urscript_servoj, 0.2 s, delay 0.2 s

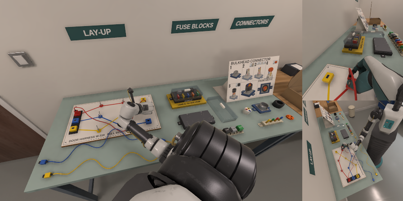R joints 7 14 90 -38 -96 141, 405 -480 65, 47 -43 -77, -68 -73 0, 5, tips 15 32 124, 16 61 125, 7 45 62, -10 43 56, -22 42 51. Torso joints 435. Base. Head -52 45. Camera 41 -68 680, 43 -55 -72, -79 -62 0
servoj([0.1174, 0.2504, 1.5693, -0.6642, -1.6724, 2.4543])
rq_move(241)
set_thumb([0.015, 0.032, 0.124])
set_index([0.016, 0.061, 0.125])
set_middle([0.007, 0.045, 0.062])
set_ring([-0.010, 0.043, 0.056])
set_little([-0.022, 0.042, 0.051])
set_torso([0.435])
set_base([0.000, 0.000, 0.0000])
set_head([-0.9079, 0.7933])

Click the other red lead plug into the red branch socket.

servoj([0.1369, 0.2200, 1.4958, -0.7171, -1.6597, 2.4831])
rq_move(255)
set_thumb([0.019, 0.063, 0.112])
set_index([0.021, 0.030, 0.110])
set_ring([-0.010, 0.042, 0.056])
set_base([0.000, 0.000, -0.0004])
set_head([-0.9051, 0.7932])
